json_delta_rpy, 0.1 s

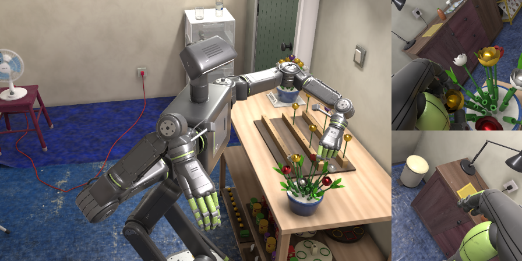R 200 -460 433, -1 0 -100, 82 -57 0, 96, tips 15 -12 123, 21 106 124, 4 106 125, -13 107 122, -28 104 102. L 443 163 212, -16 -20 -97, 10 97 -21, 15, tips 17 -25 106, 17 -66 108, 6 -44 67, -10 -41 60, -21 -40 55. Base. Camera 472 -1177 1149, -31 79 -53, 93 36 -2

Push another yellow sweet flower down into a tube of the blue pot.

{"left": {"position": {"x": -0.2, "y": -0.1, "z": -0.5}, "grip": 0.14}}
